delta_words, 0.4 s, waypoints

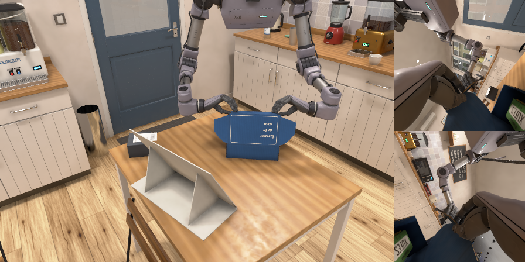R 149 598 1174, 80 45 -39, 58 -74 35, 2, tips 16 38 123, 21 56 125, 5 55 125, -11 47 120, -29 52 109. L 333 597 1148, -88 45 -15, 46 73 -50, 2, tips 16 -36 124, 21 -54 125, 5 -53 125, -11 -45 120, -29 -50 109. Base. Camera 810, -2 51 86, 100 4 0

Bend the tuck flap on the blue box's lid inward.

R left 1 down 14 near 7 tipnear 18 tipleft 4 close 2t502530485i498480491m500491496r500499500l500500500 L left 1 down 14 near 7 tipnear 19 tipleft 2 close 2t502466484i499517493m500510494r500501500l500500500 B500500500
